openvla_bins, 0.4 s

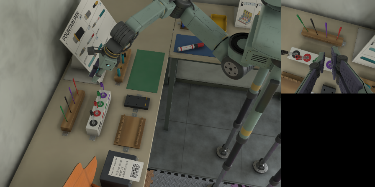R -185 -69 1203, -50 58 65, -10 -78 62, 14. Camera 1865, 0 -63 -78

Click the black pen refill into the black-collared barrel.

66 157 110 130 124 127 30
